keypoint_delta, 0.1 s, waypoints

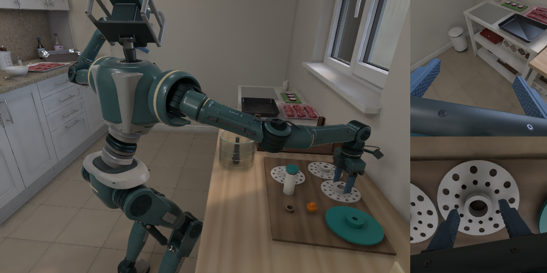R 499 546 762, 1 100 0, 7 0 -100, 60. L -333 147 1420, 59 47 66, 57 33 -75, 110. Base. Camera 590, 0 43 90, 100 -1 0

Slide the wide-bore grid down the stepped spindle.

R500508500499500500500500500 L500500500 B500500500
